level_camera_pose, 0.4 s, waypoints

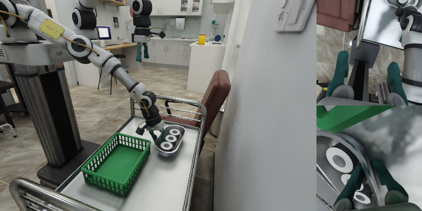R 19 439 550, 29 95 -14, -86 32 39, 16. L -67 111 728, 0 100 0, -33 0 -94, 72. Camera 1129, 1 44 90, 100 -3 0
R505610388529595486414532539016 L483528432500600500467500406072

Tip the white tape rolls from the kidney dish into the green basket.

R505610387529595486414532539000
